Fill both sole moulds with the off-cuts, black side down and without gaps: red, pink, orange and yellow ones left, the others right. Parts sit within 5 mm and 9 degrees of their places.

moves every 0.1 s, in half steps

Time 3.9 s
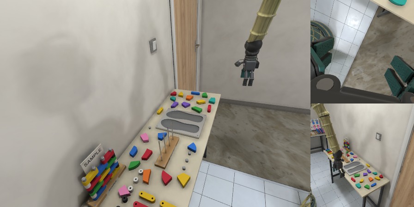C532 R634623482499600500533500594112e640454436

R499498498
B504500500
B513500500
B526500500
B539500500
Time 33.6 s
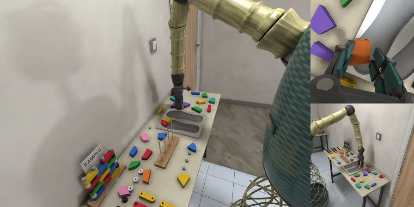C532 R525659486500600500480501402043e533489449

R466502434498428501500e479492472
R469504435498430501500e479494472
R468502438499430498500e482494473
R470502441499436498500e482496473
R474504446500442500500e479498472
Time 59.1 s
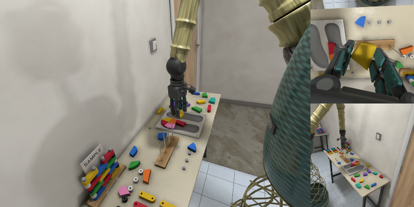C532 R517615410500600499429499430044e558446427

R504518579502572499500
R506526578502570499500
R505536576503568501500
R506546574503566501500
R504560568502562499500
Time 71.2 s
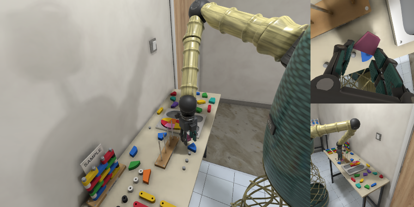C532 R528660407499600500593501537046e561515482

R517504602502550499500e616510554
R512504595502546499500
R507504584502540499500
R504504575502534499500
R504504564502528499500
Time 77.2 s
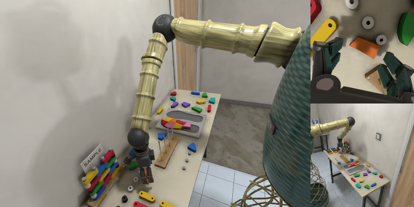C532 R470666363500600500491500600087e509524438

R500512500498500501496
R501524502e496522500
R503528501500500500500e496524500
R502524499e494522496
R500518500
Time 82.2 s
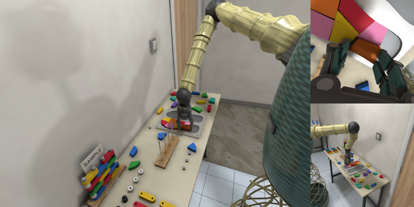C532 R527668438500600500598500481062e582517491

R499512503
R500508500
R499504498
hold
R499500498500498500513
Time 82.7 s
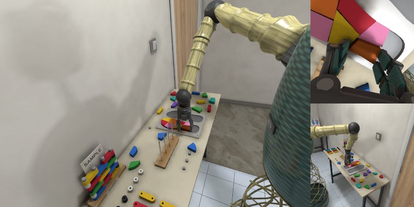C532 R527669438500600500598500481063e581518491

hold
hold
hold
R500496500
R505482507500496500500
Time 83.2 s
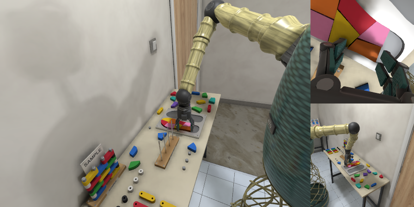C532 R527669438500600500598500483075e580518491

R512468517500490500500
R527468541500474500500
R542478565500458500497e569470507
R550488579499450498500e576472508
R552492582499448498493e570472504
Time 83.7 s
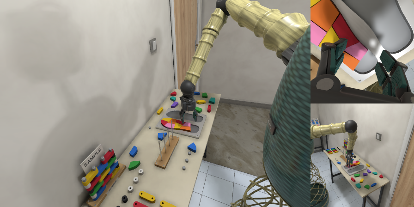C532 R536663453500600499599501515070e596511493

R552494584499448498500e559470500
R552494584501446497497e549468496
R552496584502446499500
R553498586502446499497
R553498586501446497500e534474494
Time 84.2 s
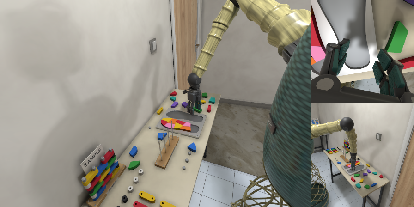C532 R550662476499600500579501561063e610503492

R551498585501446497496e540484496
R552498584499446498500e542490497
R554500583499446498497e548496499
R552500582500448500500e553504501
R550500579502450499497e550508500
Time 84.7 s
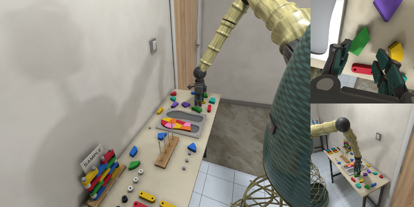C532 R563662497499600499545501589056e624501492

R547500571501452497500e525500498
R542502565499456498496e501492497
R534500557500462500500e495492498
R528500549502468499500e500498500
R526500539502474499500e498502501
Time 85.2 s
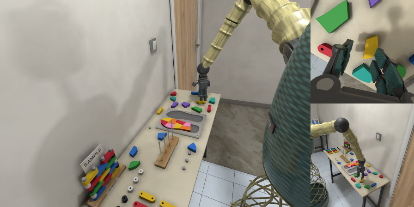C532 R573663514500600499508501600049e628501491

R522502530502478499500e498502501
R514504522502484499500e503508503
R507504512500490500500e511514504
R504502505e511514504
R502500499502498499500e503510503
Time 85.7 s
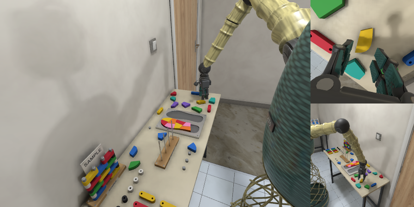C532 R577665521500600499495501600049e629501491

hold
hold
hold
hold
R499498492
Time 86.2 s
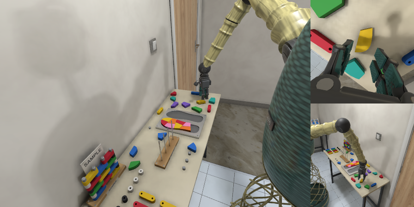C532 R577664521500600500495500600049e627500491

R496498491
hold
hold
R501500497
hold
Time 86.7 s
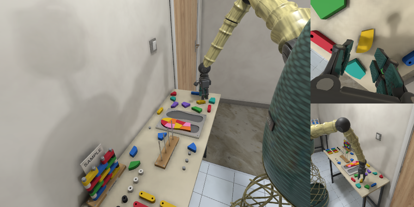C532 R577664520500600500495500600049e626499491

hold
hold
hold
hold
hold
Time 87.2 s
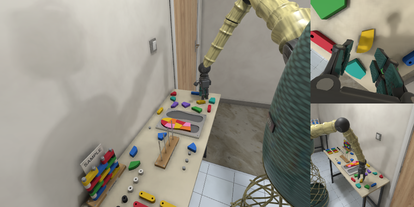C532 R577664519500600500495500600049e627500491

hold
hold
hold
hold
hold
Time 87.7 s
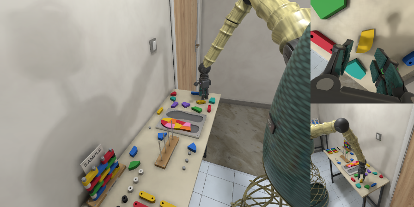C532 R577664520500600500495500600049e628501491

hold
hold
hold
hold
hold
R500498500
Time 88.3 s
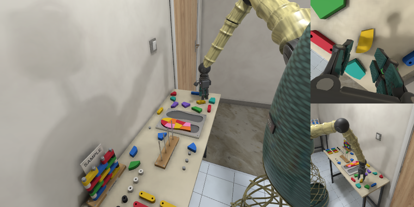C532 R577665520500600500495500600049e628501492

hold
hold
hold
R497514499500498500496
R494528501
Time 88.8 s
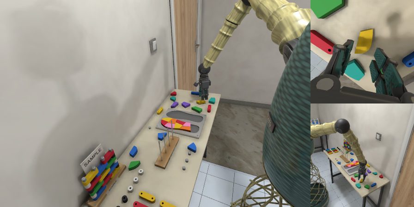C532 R577666521500600500494500600047e628502492

R496536500500498500500
R497532499
R501524497e511534510
R501512497500500500479
R498504496
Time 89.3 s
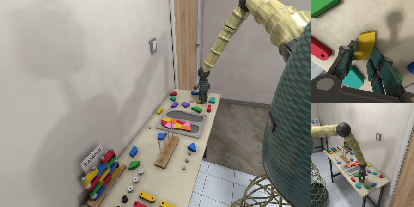C532 R576673521500600500493500600034e628509494

hold
hold
R500496496
R500474496
R497450493
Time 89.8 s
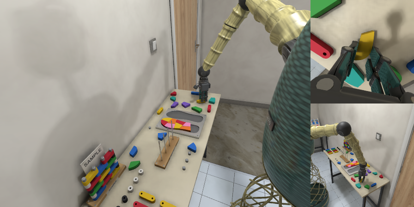C532 R576670521500600499493501600028e627506493

R487440471503508501500e502456484
R479450442502516499500e478456484
R468464413502522499500e444458483
R459476393500526500500e418462482
R458486390500528500500e399472479
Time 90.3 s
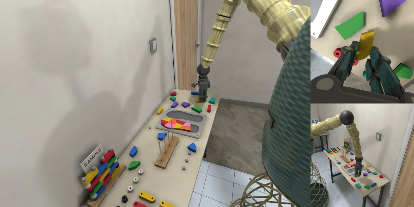C532 R571660505499600500509500600027e608488485

R460490395502528499500e406486480
R466494408502524499500e417498480
R471496423500520500500
R475502434501518502500
R476504436501520502500
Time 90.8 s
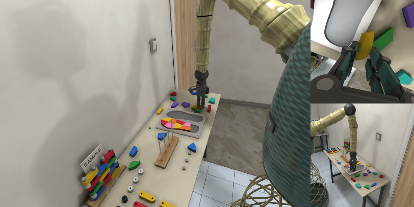C532 R562658480500600501530499595027e567480469

R474508431498522501500e403514453
R473512424496524502500e417514451
R477512423498524501500e412512438
R472506412500524500500e415510431
R467502410500522500500e425510435
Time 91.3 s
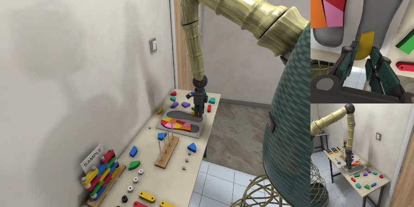C532 R554660458500600500552500585027e538483451

R470504417500518500500e442512447
R476504432501516502500
R484508448498514501500
R491514469498510501500
R493516479498506501500
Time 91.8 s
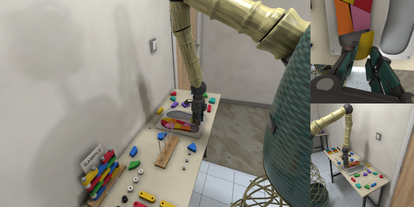C532 R549662444500600500562500578027e525487438

R495510485
R496500491500502500500
hold
hold
R500502500
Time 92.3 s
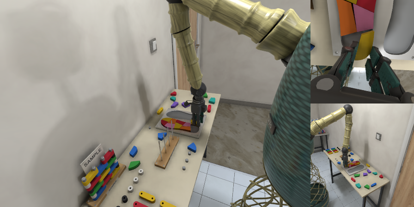C532 R549663442500600500564500577027e524488438

hold
hold
hold
hold
hold
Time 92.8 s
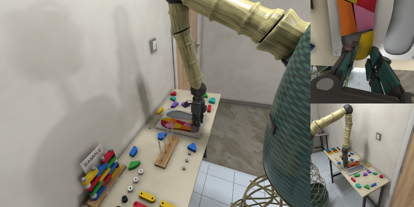C532 R548663442500600500564500577027e523488438

hold
R499502498
R501510497
R502520499
R500522500
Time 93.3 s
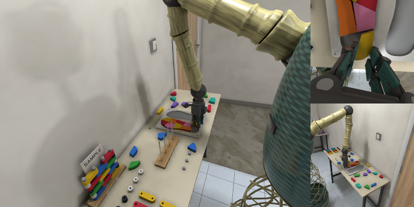C532 R549666441500600500564500577027e522491438

R496518502
R496512500
R499512498
R502514499
R501514502
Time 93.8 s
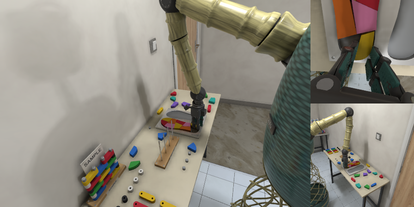C532 R548670442500600500564500577027e520496438

R501508502
R503504501
R502502499
R500502500500502500511
hold
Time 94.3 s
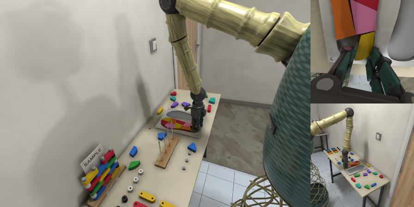C532 R548671442500600500564500577036e520497439

hold
hold
R502494499
R499476503
R498460514500498500500
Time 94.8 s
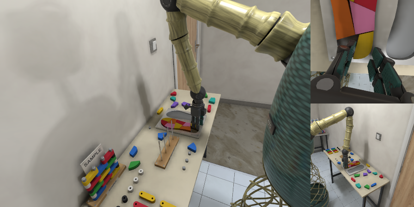C532 R548668443500600500564500577038e521495439

R490462552500494500500
R486476592500492500503
R480488618500492500500
R478492628500492500506
R476494629500490500500
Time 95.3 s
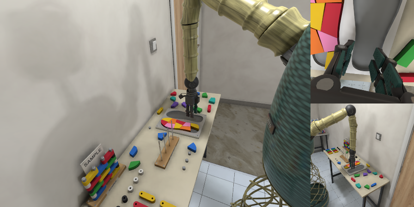C532 R543663470500600499558501581045e546486460

R476494629502490499504
R476496629502490499500e629530589
R476498629500490500503e625542580
R476500629500490500500e606552567
R475500627500490500504e585558554
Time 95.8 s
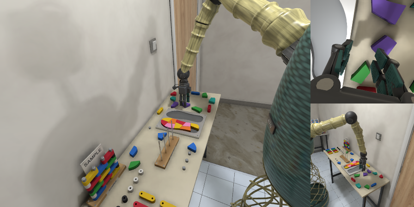C532 R536663505500600499550501587053e581495484

R475500627503490501500e568562544
R474500625503490501503e551566536
R473500623503490501500e538570531
R473500623501490502504e520572526
R477502615501490502500e504566518
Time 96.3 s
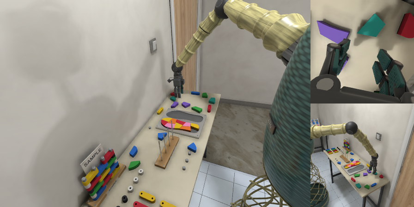C532 R530663540500600499542501591062e595514494

R476502605503490501503e490562513
R478502588503492501500e486556508
R481502576503494501500
R483504560503494501500
R483502547
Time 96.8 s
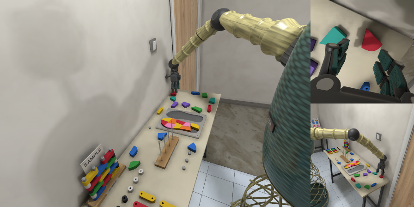C532 R526665563500600499536501593064e592529496

R487502530503496501500
R489502516
R495498502
hold
hold
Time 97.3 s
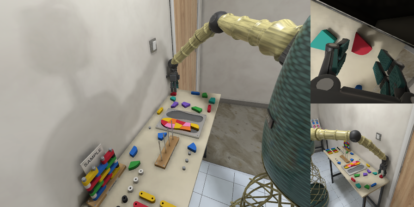C532 R525666568500600499535501594064e589531496

hold
hold
hold
R498496490
R497496488
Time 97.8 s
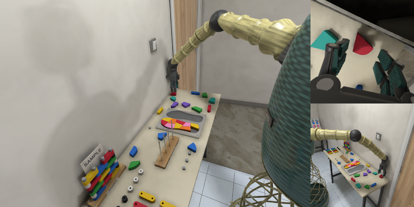C532 R524665567500600500534500594064e589528496

R495496489
hold
hold
hold
R500500496
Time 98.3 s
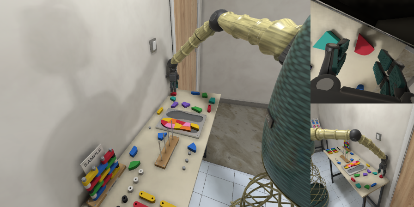C532 R524664566500600500534500594064e589528495

hold
hold
hold
hold
hold
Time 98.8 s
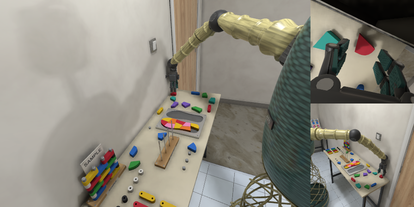C532 R524664566500600500534500594064e589529496

hold
hold
hold
hold
hold
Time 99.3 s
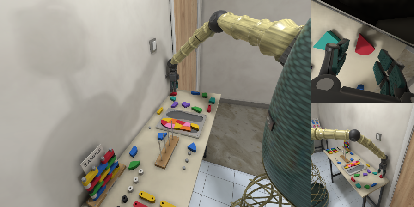C532 R524664566500600500535500594064e589530496

hold
hold
hold
hold
hold
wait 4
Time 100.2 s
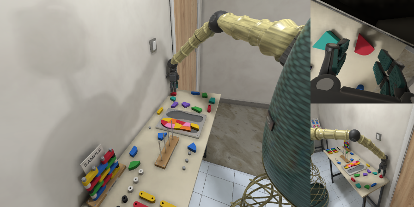C532 R524665566500600500534500594064e589531496

hold
hold
hold
hold
hold
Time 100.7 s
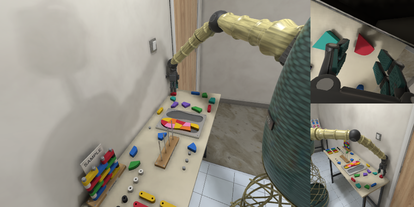C532 R524665566500600500534500594064e589530496

hold
hold
hold
R500498496
hold
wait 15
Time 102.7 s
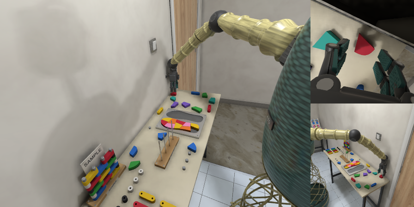C532 R524665566500600500534500594064e589530496

hold
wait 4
R497512499500498500496
R496526502
R498534501
R497530497
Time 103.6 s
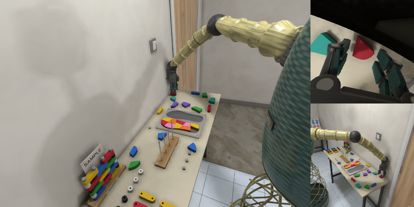C532 R523669567500600499534500594060e586534496

R500520496
R502512495500498500479
R501504497
R499502494500500500500
hold
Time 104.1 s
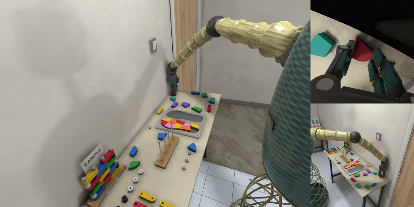C532 R523672567500600500533500594039e585536496

R501498497
R500478496
R502456490500504500500e526488504
R505450463500512500500e540470506
R512458429500520500500
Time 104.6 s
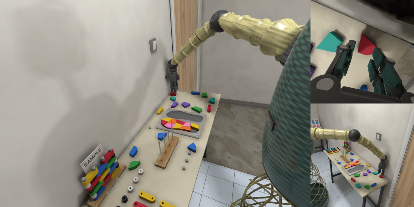C532 R524665564500600500537500593039e591530496

R514470402500528500500
R512478388502534499500
R513484381501536497500
R513486376499536498500e493446484
R514490374499536498500e486454482
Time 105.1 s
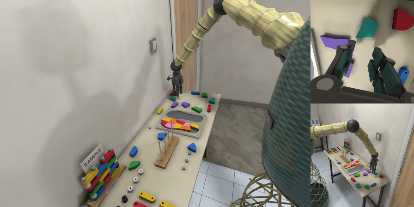C532 R528659533499600501565500576039e592507491

R514492374499536498500e473458479
R511496377499534498500
R512498379499534498500
R515500380499536498500
R516502383500536500500
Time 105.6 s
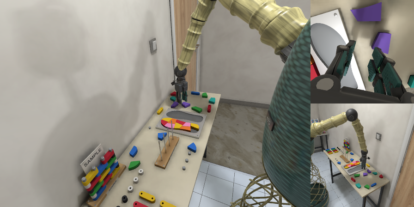C532 R532658500500600501587500550039e574489478

R518504387498536501500
R517506390497536499500
R519506393497536499500
R519508393498536501500
R517506390498534501500
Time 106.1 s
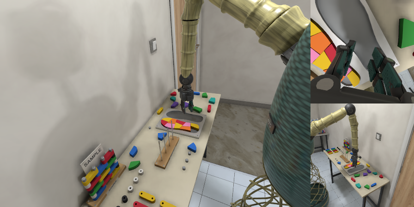C532 R537659470500600500598500519039e551483461

R515500384500532500500
R515500391500532500500
R512502403500528500500
R510506419498524501500
R511508432498522501500e454510455
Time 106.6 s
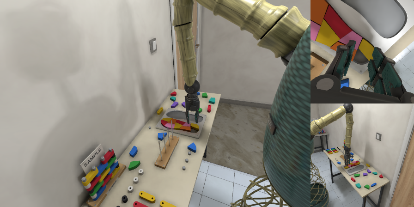C532 R541660444500600500600500492039e532483444

R509506441500518500500e462510464
R505506447500514500500e471510474
R504508463500510500500
R504510479497506499500
R501506488497504499500
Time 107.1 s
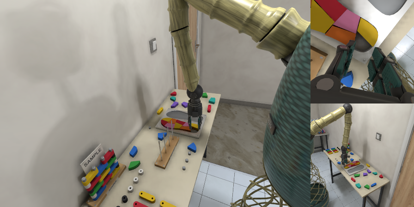C532 R542662434500600500598500481039e524486437

R500502496
hold
hold
hold
hold
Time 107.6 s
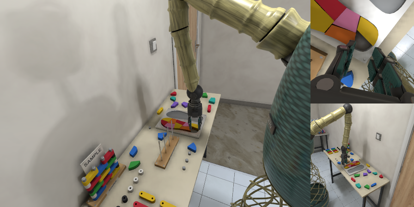C532 R542662433500600500598500481039e524486437

R502502504
R502502505
R502502505
R502502504
hold
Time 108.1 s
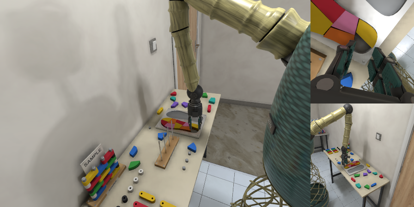C532 R542663435500600500598500481039e525487438

hold
hold
hold
R497500497 B500500498
R494500496500498500500 B500500495
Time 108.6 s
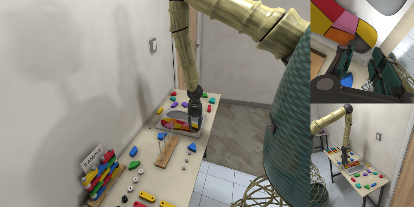C532 R542663435500600500598500481039e525487438

R494498496 B500500492
R494498496500498500500 B500500490
R490500493500498500500 B500500488
R484500489500496500500 B500500485
R479500487500496500500 B500500483
